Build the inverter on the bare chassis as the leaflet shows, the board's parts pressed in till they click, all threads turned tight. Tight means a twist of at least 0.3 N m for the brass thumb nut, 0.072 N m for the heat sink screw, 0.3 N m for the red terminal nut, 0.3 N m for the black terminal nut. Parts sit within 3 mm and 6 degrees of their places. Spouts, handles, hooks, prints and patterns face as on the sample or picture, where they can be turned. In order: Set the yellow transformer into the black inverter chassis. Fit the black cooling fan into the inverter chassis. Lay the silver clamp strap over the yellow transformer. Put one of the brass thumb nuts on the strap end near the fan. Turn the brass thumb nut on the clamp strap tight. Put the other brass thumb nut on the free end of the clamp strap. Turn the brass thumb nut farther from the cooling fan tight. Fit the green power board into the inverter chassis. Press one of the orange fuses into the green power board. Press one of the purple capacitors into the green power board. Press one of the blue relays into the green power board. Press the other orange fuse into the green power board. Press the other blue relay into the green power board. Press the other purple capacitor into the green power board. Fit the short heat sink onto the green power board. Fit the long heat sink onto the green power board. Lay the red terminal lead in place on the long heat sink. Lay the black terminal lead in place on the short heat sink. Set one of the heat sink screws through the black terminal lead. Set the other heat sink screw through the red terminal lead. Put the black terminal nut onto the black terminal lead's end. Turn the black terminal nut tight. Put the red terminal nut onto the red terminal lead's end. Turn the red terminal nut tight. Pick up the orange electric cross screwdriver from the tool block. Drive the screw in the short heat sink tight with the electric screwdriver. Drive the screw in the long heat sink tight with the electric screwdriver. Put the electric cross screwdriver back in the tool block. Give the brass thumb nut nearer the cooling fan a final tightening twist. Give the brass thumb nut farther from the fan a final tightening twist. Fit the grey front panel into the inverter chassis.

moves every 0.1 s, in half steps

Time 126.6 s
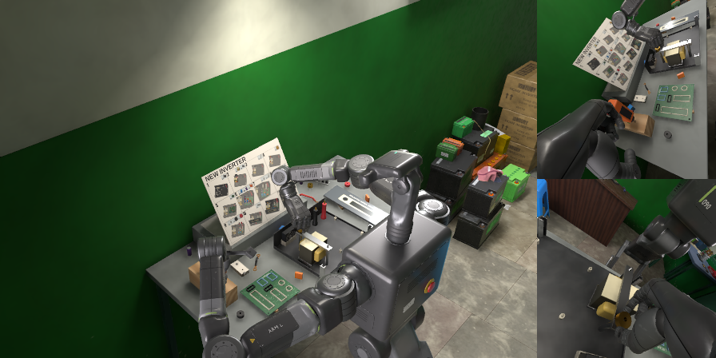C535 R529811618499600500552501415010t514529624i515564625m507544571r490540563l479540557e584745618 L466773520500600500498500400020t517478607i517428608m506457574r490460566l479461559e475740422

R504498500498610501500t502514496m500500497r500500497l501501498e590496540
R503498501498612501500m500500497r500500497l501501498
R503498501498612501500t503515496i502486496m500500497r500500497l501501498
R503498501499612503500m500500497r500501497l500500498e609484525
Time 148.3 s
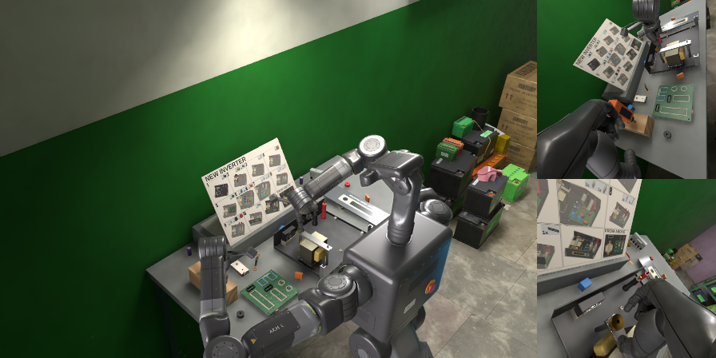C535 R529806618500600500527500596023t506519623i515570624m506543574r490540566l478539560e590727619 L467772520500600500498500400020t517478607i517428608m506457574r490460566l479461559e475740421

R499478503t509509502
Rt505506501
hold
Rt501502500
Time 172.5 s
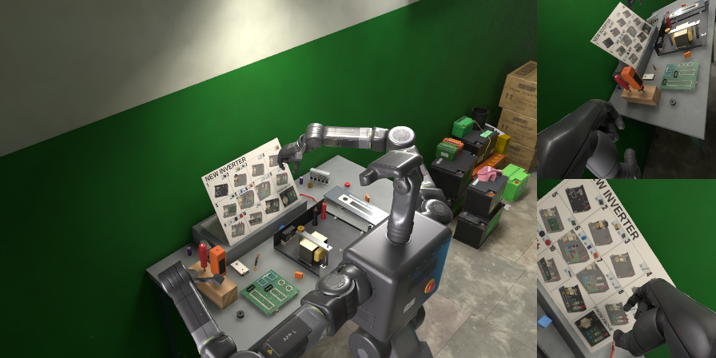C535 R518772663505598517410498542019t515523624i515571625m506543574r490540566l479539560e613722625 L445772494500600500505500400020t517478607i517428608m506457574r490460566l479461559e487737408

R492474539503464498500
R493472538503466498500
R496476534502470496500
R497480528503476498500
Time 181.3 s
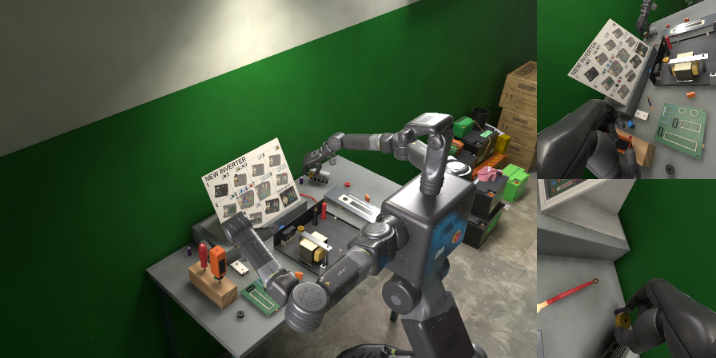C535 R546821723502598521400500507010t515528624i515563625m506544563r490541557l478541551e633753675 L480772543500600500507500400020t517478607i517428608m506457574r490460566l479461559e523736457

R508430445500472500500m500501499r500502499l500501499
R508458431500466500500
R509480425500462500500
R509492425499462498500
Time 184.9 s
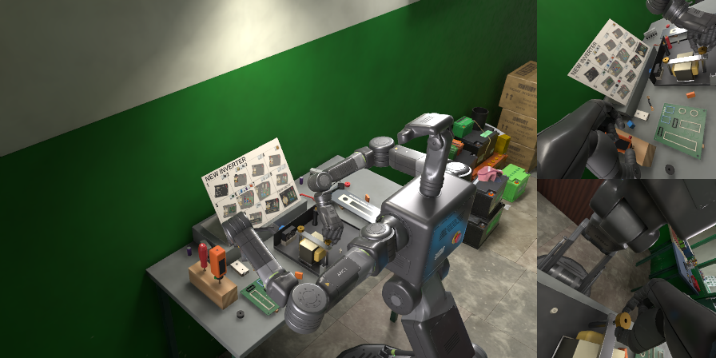C535 R554807596483598488557501418010t515528624i515563625m506545562r490543556l478542551e608752662 L480772543500600500507500400020t517478607i517428608m506457574r490460566l479461559e523736457

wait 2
R501502502501500502500
R502506503
R504508502501500502500
R503508501
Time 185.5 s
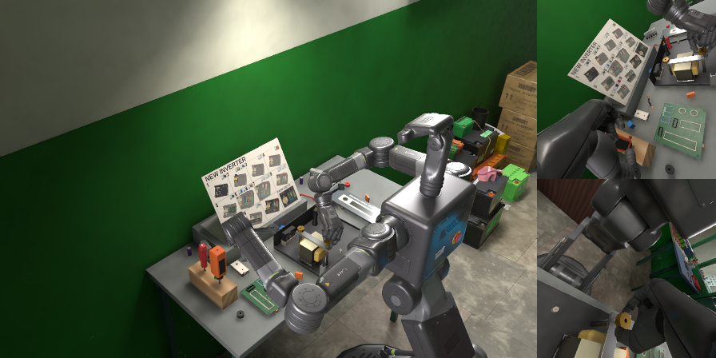C535 R554808596482598489557502418010t515528624i515563625m506545562r490543556l478542551e608753662 L480772542500600500507500400020t517478607i517428608m506457574r490460566l479461559e523736457

R503510501
R501512502
R501508502
hold
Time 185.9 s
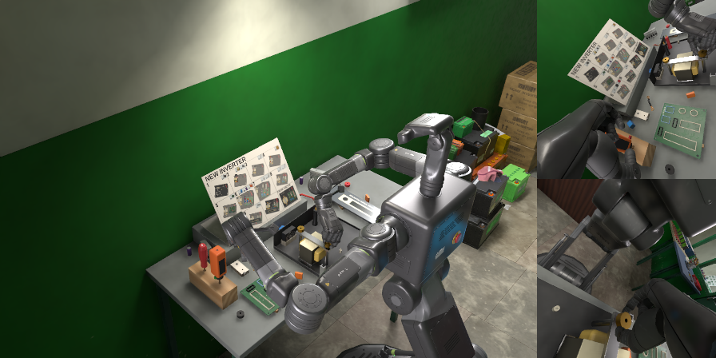C535 R554810596482598489557502418010t514529624i515563625m506545562r490543556l478542551e608754662 L480772542500600500507500400020t517478607i517428608m506457574r490460566l479461559e523736457

hold
R501498502
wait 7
Rt501510498i501491498
Rt500503499i500497499
Rt500499500i500501500
Rt500498500i500501500
Rt500498500i500501500
Rt500497500i500502500
Rt500497500i500503500
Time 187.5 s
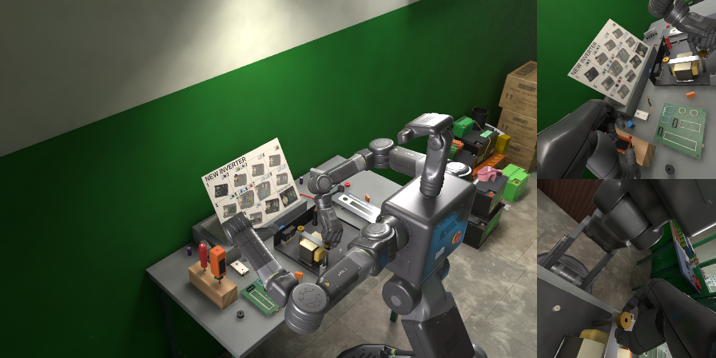C535 R554810596482598489557502418015t514526624i515566625m506545562r490543556l478542551e608754662 L480772542500600500507500400020t517478607i517428608m506457574r490460566l479461559e523736457

hold
Ri500502500m500499504r500500503l500499503
Rt501499500i500502500m500499506r500499504
Rm500500507r500498507l501498506
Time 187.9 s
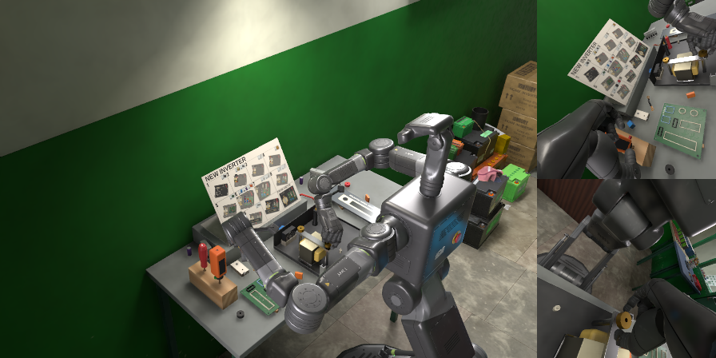C535 R554810596482598489557502418017t514524624i515569625m506544565r490542557l478541552e608754662 L480772542500600500507500400020t517478607i517428608m506457574r490460566l479461559e523736457

Rm500500503l501499503
Rm500500502r500500504l500500502
Rm500500502r500500502l500500502
Rr500500502
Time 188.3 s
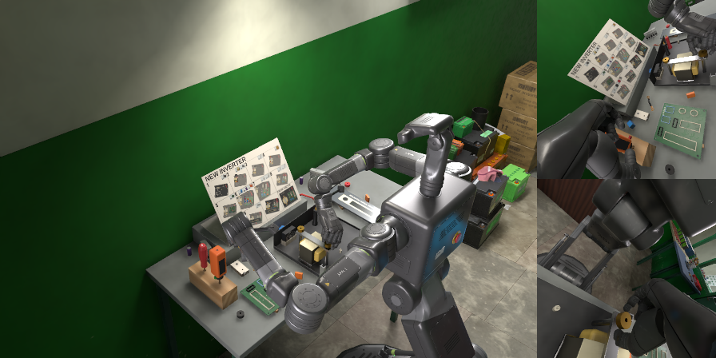C535 R554810596482598489557502418019t515523624i515571626m506544570r490541564l478540557e608754662 L480772542500600500507500400020t517478607i517428608m506457574r490460566l479461559e523736457

R503498501502500499500m500500502
R503500501505500492500m500500502r500500502l500500502
R501500502509500487500m500500502
R498498501511500484500m500500502
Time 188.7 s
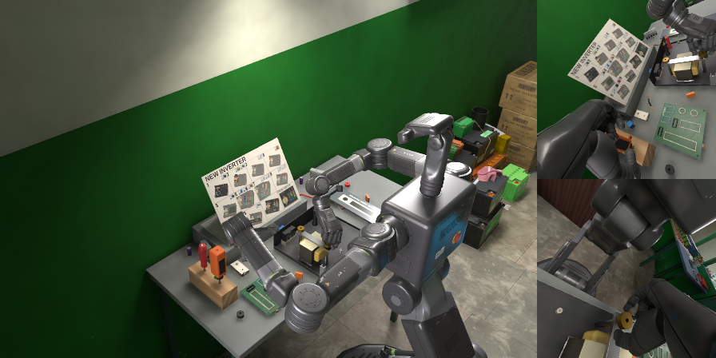C535 R554811596488599494558502418019t515523624i515571626m507543573r490541566l478540559e606753660 L480772542500600500507500400020t517478607i517428608m506457574r490460566l479461559e523736457

R497498499510500482500m500500502
R499498498508500483500
R500496500509502487500
hold
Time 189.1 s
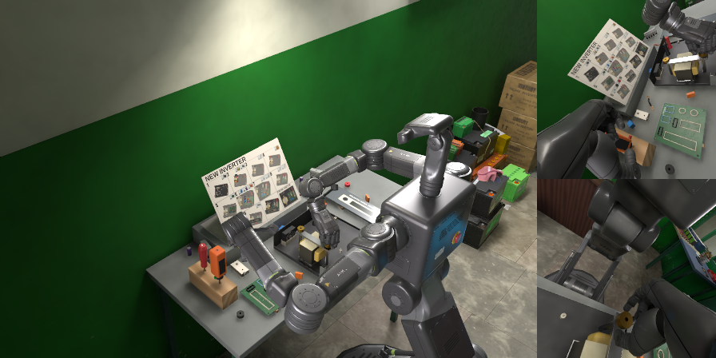C535 R553810596499600500557500418018t515523624i515571626m507543574r490541566l478540559e600752656 L480772542500600500507500400020t517478607i517428608m506457574r490460566l479461559e523736457

R504498502502500499500l501499500
hold
hold
R502498499500498500500t500501500i500498500
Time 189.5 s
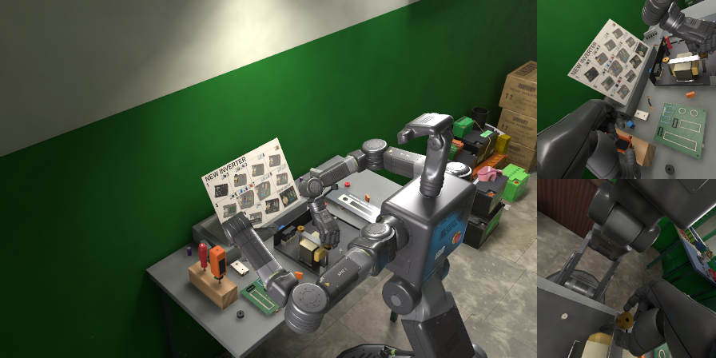C535 R554810596499600500557500418018t515523624i515571626m507543574r490541566l479539559e600751656 L480772542500600500507500400020t517478607i517428608m506457574r490460566l479461559e523736457

R501498497500496500500i500499500
R501496497500490500500
R501496497500478500500
R502498499500450500500
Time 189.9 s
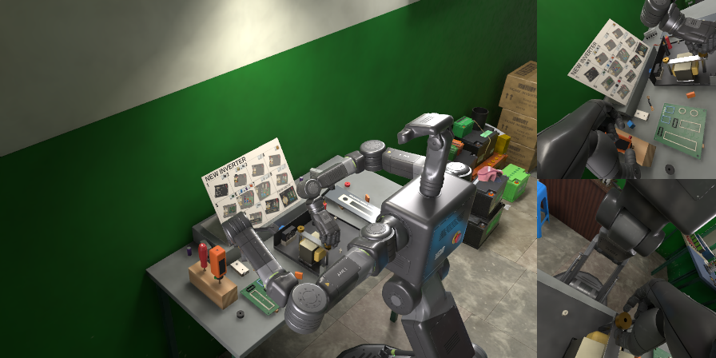C535 R554810596500600500568500426017t515524624i515570626m507543574r490541566l479539559e598751654 L480772542500600500507500400020t517478607i517428608m506457574r490460566l479461559e523736457

R502498499500426500500t500499500
R502498499502414499500e456504443
R502498499502416499500
R503498501500432500500
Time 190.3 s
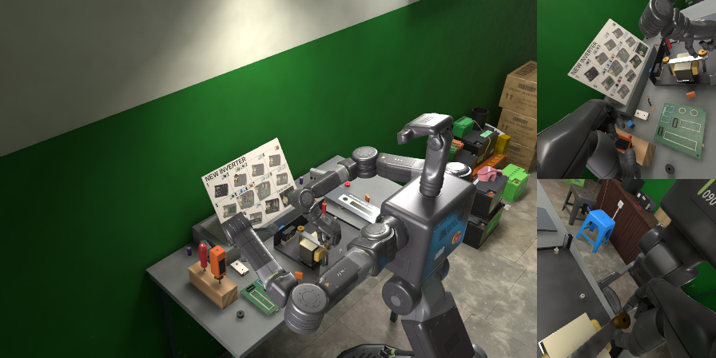C535 R553810595500600500597500478018t515523624i515570626m507543574r490541566l479539559e589752643 L479772542500600500507500400020t517478607i517428608m506457574r490460566l479461559e523736457

R504498502500450500500
R504498502500474500500
R503498501500492500500
hold
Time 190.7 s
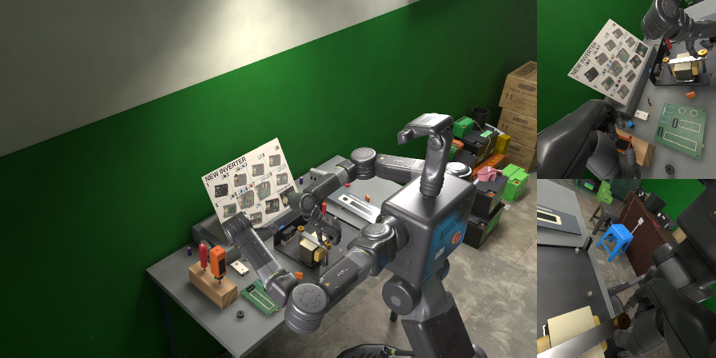C535 R554810596500600500600500495018t515523624i515570626m507543574r490541566l479539559e587751640 L480772542500600500507500400020t517478607i517428608m506457574r490460566l479461559e523736457

hold
Rt500502500i500497500
Rt500504500i500494500
hold
R503498501501502502500t500504500i500494500
